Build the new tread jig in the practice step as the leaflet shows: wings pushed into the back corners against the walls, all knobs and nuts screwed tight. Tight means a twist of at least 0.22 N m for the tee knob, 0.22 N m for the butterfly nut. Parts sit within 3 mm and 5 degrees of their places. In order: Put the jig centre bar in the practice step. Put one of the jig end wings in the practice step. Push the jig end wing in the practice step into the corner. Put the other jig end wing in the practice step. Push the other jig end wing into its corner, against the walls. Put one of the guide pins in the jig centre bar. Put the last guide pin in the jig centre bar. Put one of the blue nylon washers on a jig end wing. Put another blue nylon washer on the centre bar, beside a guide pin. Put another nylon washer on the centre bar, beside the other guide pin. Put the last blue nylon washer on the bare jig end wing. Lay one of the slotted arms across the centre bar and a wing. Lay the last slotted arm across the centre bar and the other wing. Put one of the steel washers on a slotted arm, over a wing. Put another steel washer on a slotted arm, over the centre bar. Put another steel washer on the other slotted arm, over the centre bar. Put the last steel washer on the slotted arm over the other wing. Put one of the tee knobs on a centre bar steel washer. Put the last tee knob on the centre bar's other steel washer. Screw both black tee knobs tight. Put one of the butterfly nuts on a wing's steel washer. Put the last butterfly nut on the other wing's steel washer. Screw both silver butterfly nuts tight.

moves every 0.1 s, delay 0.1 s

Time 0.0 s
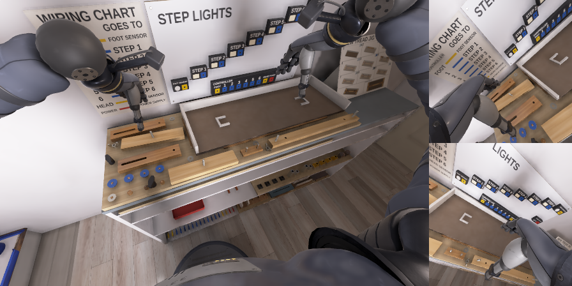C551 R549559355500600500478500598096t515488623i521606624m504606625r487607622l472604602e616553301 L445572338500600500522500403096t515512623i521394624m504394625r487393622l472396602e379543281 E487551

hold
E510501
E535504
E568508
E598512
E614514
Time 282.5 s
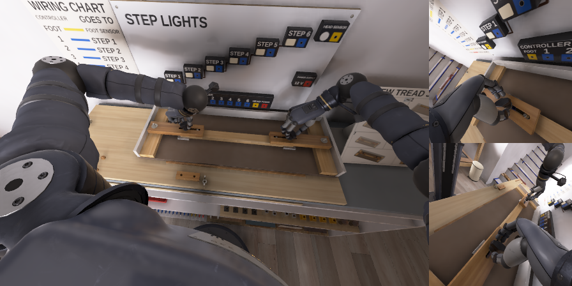C556 R572623347499600500401499484029t515523625i524567626m506567626r490540566l479539559e600566277 L466623359500600501576500435029t515476625i524433626m506430625r490460566l479461560e407556335 E526556

Rt500505500i500494500m500494500 Lt500495500i500506500m500506500
Rt500505500i500493500m500494500 Lt500495500i500506500m500506500
Rt500505500i500493500m500494500 Lt499495500i500501500m500506500
Rt500501499m500499499 L500501500t499495499i499500499m500501499
Rt500506498i499497498m500497498 L501501500t500497499i499505499m500502499
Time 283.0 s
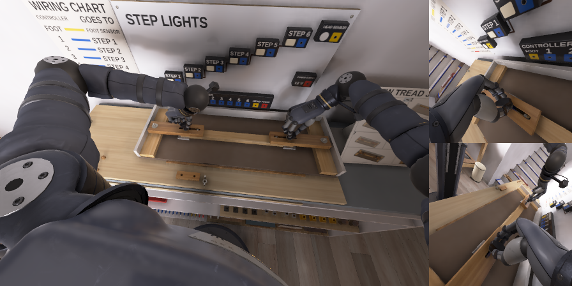C556 R572622347500600500402500482015t516529625i524559626m506560626r490540566l479539559e599565278 L465623359500600500576500436016t515469625i524439626m506437626r490460566l479461560e408557336 E526556

Rt500512496i499495497m500495497r500500498l500500498 Lt501492498i499508498m500505498r500500499l500500499
R501501500t501515496i499494497m500494497r500500497 Lt501488496i499511497m500508497r500500497l500500497
Rt500511497i499494498m500495498l501500497 Lt502485496i498510497m500508497l501500497
R500500500500501500500r500500497l501501497 L500500499500502500500t502485495r500500497
R501500500500517500500r500500497 L500500500500519500500r500500497l501499497e487494493
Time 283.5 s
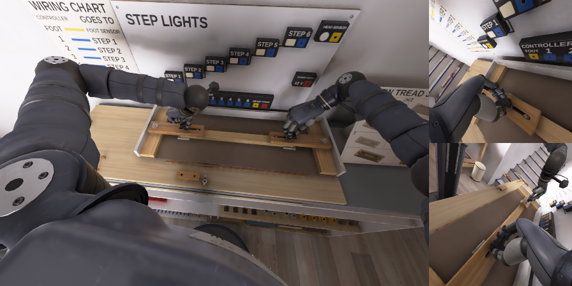C556 R572623348500600500402500483013t516531624i524558626m507559625r490540563l479539557e599565279 L466623360500600500576500436013t515468624i524441626m506438625r490460563l479461557e408557336 E526556

R501500500500537500500l500500498e534500469 L500500500500540500500
R501500498500547500500t502511497m499494497r500500497l500500498 L501500499500553499500r500500497
R501501498500550500500t503512497m499492497l500500498 L501500499500556499500r500499497l500500498
R501500499500546500500t504513496i498493497m499491496r500501497l500501498e526487470 L500500499500552500500
R501500499501541500500l500501498e519478479 L501500499501546500500t500486496r500499497l500500498
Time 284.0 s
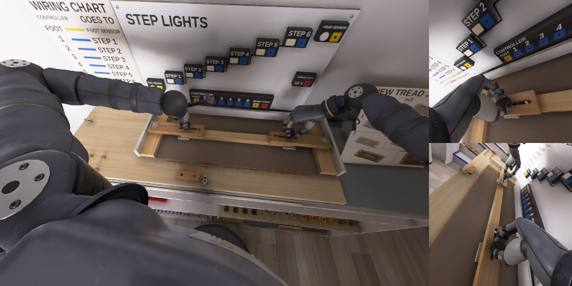C556 R572623348501600500410501544013t514531624i524558625m506561625r491540559l479540554e614565265 L466623360500600499517499401013t516468624i524441626m506439625r490460559l479460554e392553325 E526556

R501500499501538501500 L501500499501542499500
R501500499501535501500r499501499 L500500499500539499500
R501500499500532500500l500501499e503477498 L500500500500535500500r499499499l500499499
R501501499499531500500 L500501500500534500500
R501501499499530500500r500501499 L500501500500534499500
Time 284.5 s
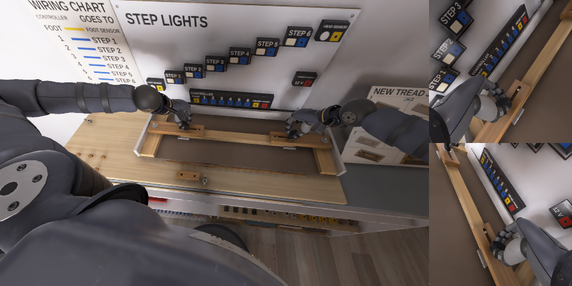C556 R572622348500600500458500591013t515532624i523558625m506560625r490541557l478541552e620554258 L466622360499600500444500417013t516468624i524441626m506439625r490459557l479460552e380552311 E526556

R501501499500530499500 L500500500500533499500m500505498r500498499l500499499
R501500499500530499500e495501508 L500500500500532500500
R501500499500531500500 L500501500500533500500
R501501499500532500500 L500501500500535500500
R501501499500532499500 L500501500500537500500e511498517
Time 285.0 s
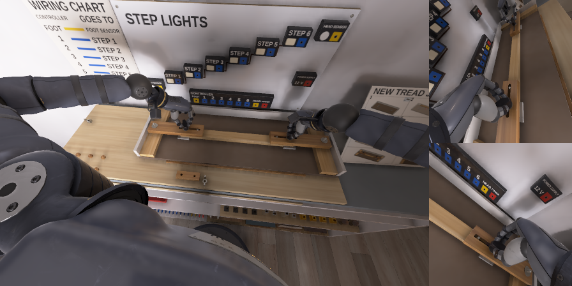C556 R572622348499600500512500599013t515532624i523559625m506560625r490542556l478542551e618553261 L466622359500600500406500465013t516468624i524441626m506439625r490457556l478458551e379552310 E526556

R501501499499535499500 L500500500500540500500
R501501499499541500500e479505525 L500500500500546500500
R501501499499546500500 L500501500500552501500
R500501499499549499500e469507531 L500501500500555501500e537500535
R500500498499550499500 L500500500499549501500t499491497i499506498m500503499
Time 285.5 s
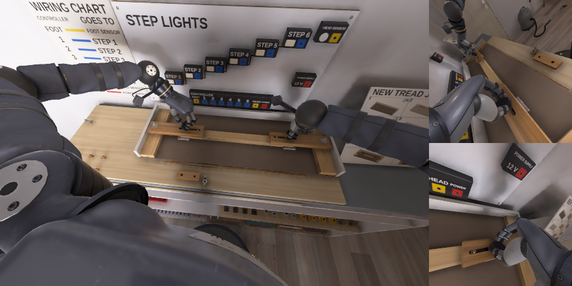C556 R572623348499600501573500568013t516532624i523559625m506560625r490542556l478542551e608557272 L466623360500600501409500542013t516468624i524441626m506439625r490457556l478458551e389552322 E526556

R500500498499551499500 L500500500499527501500t500498500i500501500m500501500
R499500498499544500500t501508498i499495499m500494498e469512521 L500500499499503501500t500501500i500499500m500499500
R499500497499523500500t500502500i500499500m500499500 L499500499500484500500t499502500i500498500m500497500
R499500497499501500500t500499500i500501500m500501500 L499500499500471500500t499503500i499497500m500496500
R499500498500484500500t500498500i500503500m500503500 L499500499500460501500t500505500i500494500m500495500r500501501l500500501
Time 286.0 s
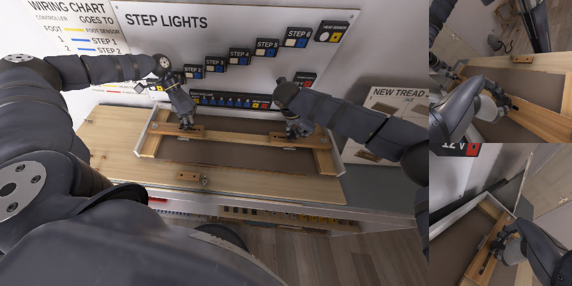C556 R573623347500600500600500499014t515531624i524559626m507560626r490542556l478542551e594562283 L466623359500600500428500569017t517470625i524439627m506437625r490457556l478458551e396552328 E526556

R499500499500471500500t500497500i500503500m500504500e519491488 L500499499500453501500t499513500i499485499m500486500r500502504l500501504
R500500499500462500500t500495500i500506500m500506500r500500501l500500501 L500499499500452500500t499513500i500485499m500482499l501503504
R500500499500457500500t500487500i500516499m500514500r500500503l501498503 L500499499501455499500m500486499r500502506l500501504
R500500500500460500500t499488500i500518498m500513499r500499503l501498505e526490478 L500500499501460500500i500496500m500497500r500500504l500500502
R500500500500465500500i500513499m500510500r500498507l500499503 L500500499500465500500t500501500m500503501r500500504l500500502e488499484
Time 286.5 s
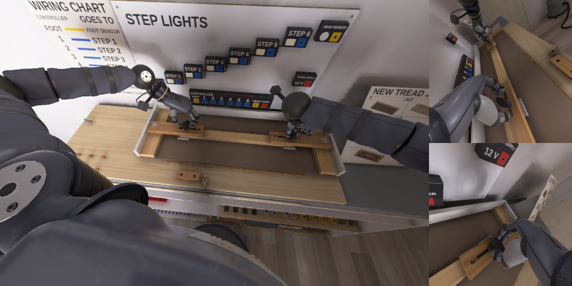C556 R572623347500600500587500550029t516525624i524568626m506568626r490542557l478541552e604558276 L466623360500600500400500495048t515483625i524423626m507419625r490459560l478461555e382552315 E526556

R500499500500467500500i500503500r500499505l500499502 L500500500500467500500r500500503l501500502
R500499500500467500500i500498501m500501500r500499504l500500502 L500500500500468500500m500502500r500500502
R501500499501468501500r500500502 L500500499500468500500r500500502l500500502
R501500500501468501500r500500502l500500502 L500499500500468500500l500500502
R501500500500467500500r500500502l500500502e512493483 L501500500500466500500r500501501
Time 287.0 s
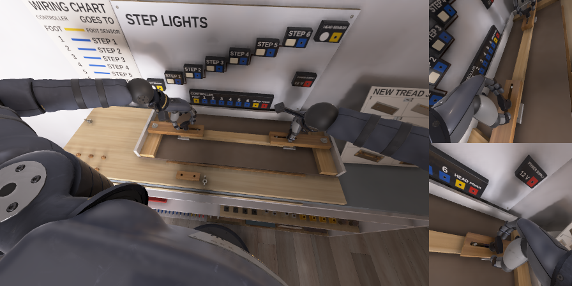C556 R572623347500600500540500591048t515516624i524578625m506578625r490540564l478540557e614554265 L465623359499600500422499438047t515484625i523422626m507422625r490459565l478460558e379552309 E526556

R501500500500464500500e509487486 L501500501501464500500
R500500500500462501500 L500499501501462500500l501501501
R501500500500465501500l501500501e503490494 L500500501500464500500
R501499501500468501500 L501500501500467500500
R501499501500470500500 L500500500500469500500
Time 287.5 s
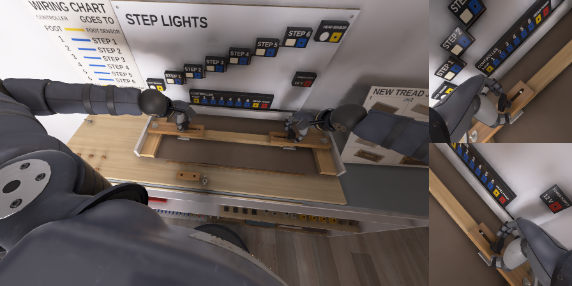C556 R572623347500600500476501597048t515516624i524578625m506578625r490540566l478539559e619549259 L466623360500600500476500403047t515484625i523422626m507422625r490460566l479461560e383553316 E526556

R500500501500469500500e500520499 L500500500500469501500t500495500i500506500m500505500
R500500500500466500500e497532501 L500501500500467501500e528501528
R500500500500464501500e493537504 L500501500499465501500t500495500i500506500m500505500
R501501500500460501500t500505500i500495500m500495500 L500500500499461500500t500495500i500507500m500505500
R500501500500454500500 L500500500499454500500t500495500i500507500m500505500
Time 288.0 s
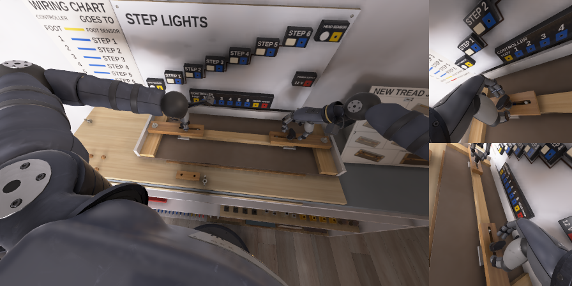C556 R572622347500600500425500566048t515516624i524578625m506578625r490540566l479539559e617560260 L465623360501600501535500407038t515480625i523428626m507427625r490460566l479461560e396554329 E526556

R499500500500449500500i500495500m500495500 L500501500499461501500t500495500i500507500m500505500
R499500500500448500500t500504500i500495500m500495500 L500501500499480501500t500495500i500507500m500505500
R499499500500459500500i500495500m500495500 Lt500495500i500507500m500505500
R498499499500480499500t500503500i500495500m500495500 Lt500495500i500507500m500505500
R500499499t500504500i500495500m500495500 Lt500494500i500507500m500505500
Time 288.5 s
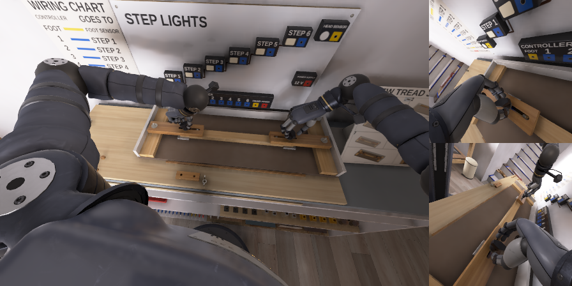C556 R572623347498600500401498487034t515522624i524570625m506570625r490540566l479539559e601566277 L466623360500600500577500436022t515473625i524438626m507434625r490460566l479461560e407557335 E526556

Rt500504500i500495500m500495500 Lt500495500i500507499m500505500
Rt500504500i500495500m500495500 Lt499499500i500502499m500505500
Rt500504500i500495500m500495500 Lt500495499i499506498m500502499
Rt500504500i500495500m500495500 Lt501489496i498509497m499504497r500499498l500500498
Rt500504500i500494500m500495500 Lt502483494i498511496m499506496r500500497
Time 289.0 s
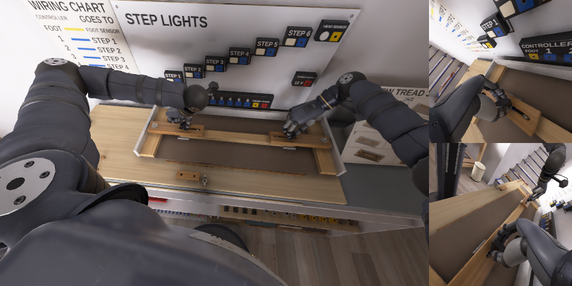C556 R572623347500600500401500483021t515527624i524563626m506563625r490540566l479539559e600565278 L465623360500600500577500436015t515470625i524442626m507439626r490460566l479461560e407557336 E526556

R500499499t500504500i500494500m500495500 Ll501500497
Rt500501500i500498500m500499500 Lr500500497
Rt500506498i499497498m500498498r500500499 Lr500500497l501499497
Rt501512496i498495497m499495497r500500497l500500497
R501500500500503500500t502517495i498492497m499492496 L501499499500504500500t502482494i497511496m500507497r500500497l500500498
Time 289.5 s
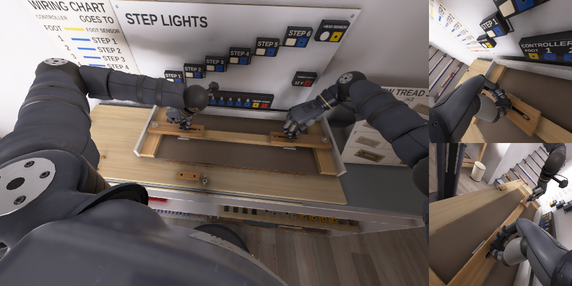C556 R572622347500600500401500483016t515529625i524559626m507560626r490540566l479539559e600565278 L466623360500600500576500436013t515469624i525443626m506439625r490460562l479461556e407557336 E526556

R500500500500518500500t502521493i498489496m499490495r500500497 L500499499500521500500t503477492i497513495m500510496l500500498
R500500499501536500500r500500497l501500498e533500469 L500499500500540500500i496514495r500499497l500500498e471491483
R500500498501545500500t503521493i498489496m500489495r500500497l501501498 L500499499500549500500l500499498
R501500499500546500500r500500497l501501498 L501499498500550500500r500499498l500499498
R501499500500544501500t506521493i498491497m499487495r500500497l500500498 L500499499501549499500i497515494m499508496
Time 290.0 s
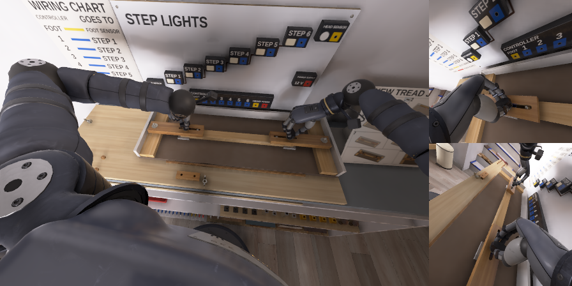C556 R572623347501600500404501527012t512532624i524557625m506560625r490540561l479540555e611566268 L465623360500600499537500407012t517468624i524442626m506440625r490459558l479460553e397555329 E526556

R502500500501542500500t507521493m498487494l500500498e519485477 L500499499500547499500t500477492i498516494r499499499l500499499
R502500499501539500500r500501497l500500498 L500498499500543500500
R502500499500536500500 L500499499500540500500
R502500499500534500500e505496493 L500499499500538499500t498477491m500507497r500499499
R503500499500533500500t509520493m500485494r499501499l500501499e502511494 L500499499500536499500
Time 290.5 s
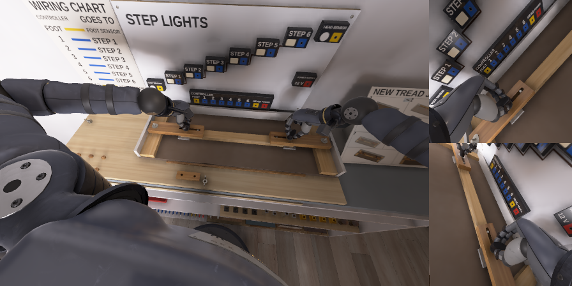C556 R572623347500600500447500585012t511532624i523556625m506561626r491541557l479540552e619559257 L466623360499600500457499410012t519468625i525441627m505441624r490458557l478459551e381553313 E526556

R503500499500532499500e499523495 L500499499500534499500
R503500499500530499500 L500499499500533499500t496477491i496517493m500505498r500499499
R503501500500525499500t511521493m498484492r500502499l500501499 L500499499500533500500
R503501500500518499500 L500499500500534500500t493478491i496518493
R504500499499514499500 L500499500500533500500
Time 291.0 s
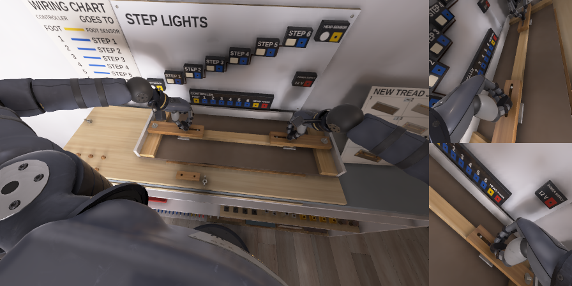C556 R572623347499600501497499600012t510532624i523555625m508562626r490542556l478542551e619566256 L466623359500600500412500453011t521467624i524439627m506442624r490457556l478459551e379552309 E526556

R504500498499516499500t513521492m498483492 L500498499499529500500t491478492i498518494
R504500498499518499500 L500498499499524500500
R503500498499514499500 L500498499500521500500t489479492i499519493m501502499
Rt514522493i499494498m498484493 L500499498500519500500e508498512
L501499498499513500500
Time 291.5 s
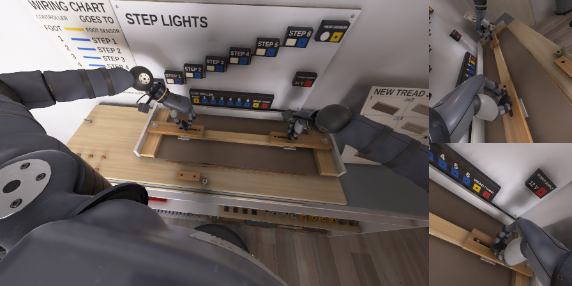C556 R572622347499600501523500597012t510531623i523555624m507562626r490543556l478542551e617568259 L466623359500600501400500500012t521467624i524438628m506443624r490457556l478459551e383552314 E526556

Rt515523492i499495498 L501499498499506500500t488479491m500501500
hold
hold
R504501499500494500500t510514496i499497499m499490496 L500499499500494501500t494487496i498512497
R504501499500486500500t502502500i500499500m500498500 L500499499500486501500t499498500i500502500m500500499
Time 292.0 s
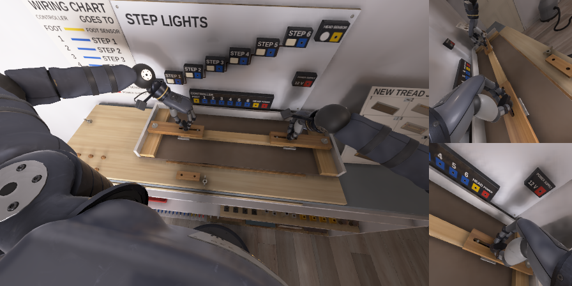C556 R572622347500600501524500597012t510531624i523555625m507563626r490543556l478542551e616568259 L466623359501600500401501510012t520468624i525438627m506443624r490457556l478459551e384552316 E526556

R503501498499483499500t499499500i500501500m500501500 L500499498500482500500t501501500i500499500m500499500
R503501498499482499500t499497500i500502500m500503500 L500499499500482500500t501502500i500497500m500498500
R503500499500483499500t499497499i500503499m500504499 L500498499500484500500t501503500i499496500m500497500
R503497500500486500500t500494500i500508500m500506500r500499501l500499501 L501496500500486500500t500506500i499492499m500494500r500501501l500501501
R502492500499489500500t502488500i501518499m499512499r500499502 L501491500500489500500t498513500i499486498m500483500r500501502l501502503
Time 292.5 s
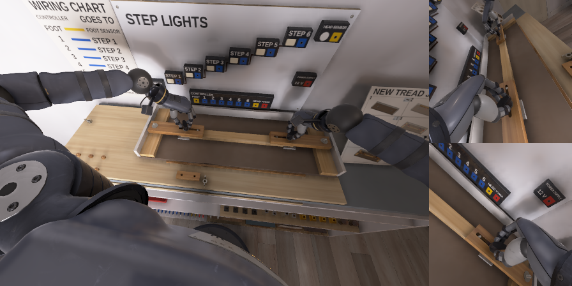C556 R572622347500600501494499600019t511529624i524559625m507565626r490543556l478542551e619566256 L466622359500600500402500481018t520471625i525435628m507440624r490457556l478459551e381552312 E526556

R501486500500491500500t503488501i501522499m499512500r500498506l501498505 L500486499500492500500t497512500i499487498m500483501r500502506l500502505
R499481500500492500500t503491500i499514500m499508499r500499504l500499504 L499481499500493500500t496509500i500492499m500488501r500501504
R499479499500494500500t502496500i499504501l501498506 L499478500500493500500l500500502
R500485500500496500500t502499500i499498501r500498503 L500485500r500502503l501500502
Rr500498503l501499504 Lr500502503
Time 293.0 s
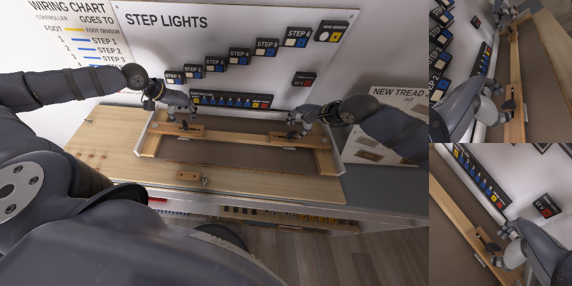C556 R572615347500600500478500597048t514516624i524580625m506578625r490541561l478540556e620562255 L465614359500600500407500464047t516484625i524422626m507423625r490459561l478461556e378551309 E526556

R500500500r500499503l500500502 Li500501500r500501503
Rr500500502 Lr500500502l500500502
hold
Rt500497501i499504501m500495498 Lr500499502l500500502
Rt500489501i497513501m499483489
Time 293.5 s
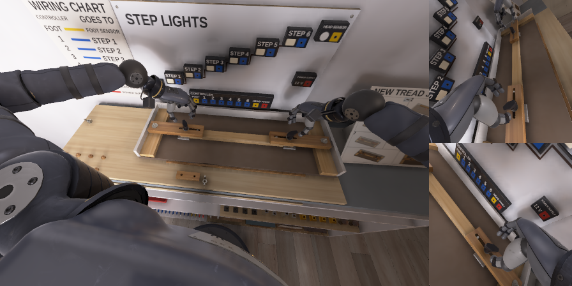C556 R572613347500600500476500597048t515516624i524578626m506578625r490539565l478539559e620562255 L466613359500600500407500464047t515485625i524422626m507422625r490461565l478461559e378551308 E526556

Rt500479500i495521500m499470471
Rt500477498i494521498m500471456r500501501
Rt500482498i494515497m501483462
Rm501495482
Rm500499494
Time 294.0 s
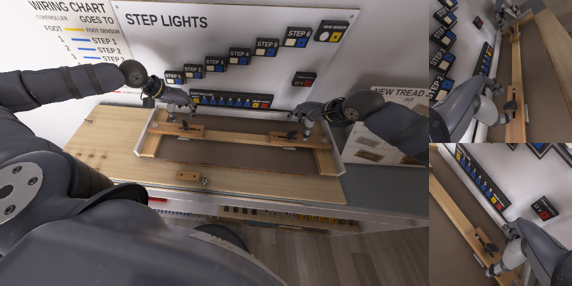C556 R572613347500600500476500597069t515490623i516604624m506543578r490540566l478539559e620562255 L466613359500600500407500464047t515485625i524422626m507422625r490460566l479461560e378551308 E526556

Rm500500497
R499500499t500509501i500496501 L498500500500499500500t500495500i500505500m500504500
R491500496500497500500t500516502i500489502 L490500502500497500500t500487500i500512500m500512500
R481500492500492500500t500515501i500489501e499496503 L479499504500495500500t500493499i499503500m500503500l500500499
R470499487500488500500t500512500i500487500 L467499506500492500500t500498500i500503500m500502500l501500500
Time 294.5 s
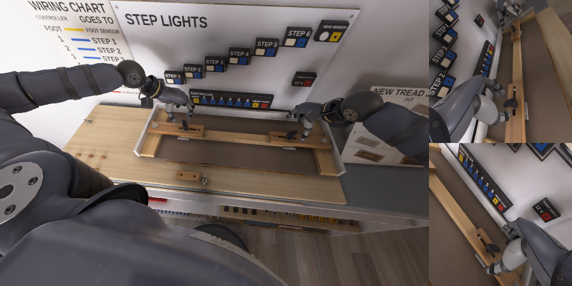C556 R569613346500600500473500596057t515499625i515598626m506543574r490540566l478539559e620562255 L462613360500600500408500461033t515478625i524430626m507429625r490460566l479461560e377551307 E526556

R462499483500485500500t500511500i500489500 L457500507500489500500t500498499i500503499m500501499
R457500481500483500500t500513500i500488500 L451500508500488500500t500489498i500509499m499507499r500500499l500500499
R455500480500482500500t500513500i500487500e497502506 L448500509500487500500t500497500i500504500m500503500r499500500l500500501e487505467
R455500480500482500500t500511500i500488500 L447500510500486500500t500498500i500501500m500501500l499500500e489505469
R455500480500482500500t500509500i500488500 L447500510500486500500t501491498i499505499m500505499r500500498l500500499e492504473
